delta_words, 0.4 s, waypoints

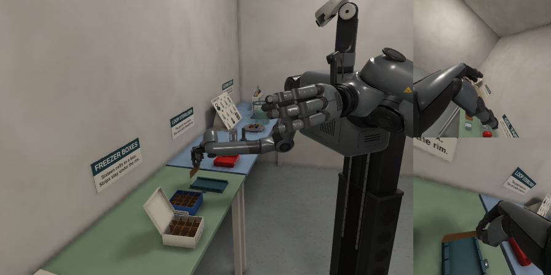R -102 647 1386, -12 99 4, -49 -9 87, 0, tips 16 40 122, 24 51 124, 6 45 64, -13 42 57. L 107 123 488, -98 17 7, 10 24 96, 96, tips 17 13 122, 29 -106 123, 6 -107 125, -18 -107 121. Camera 757, -2 33 94, 100 7 0

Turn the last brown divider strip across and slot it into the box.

R left 5 up 17 near 55 tipaway 3 ccw 9 tipleft 6t503512496i499489495m500500500r500499501 L near 1 tipaway 0
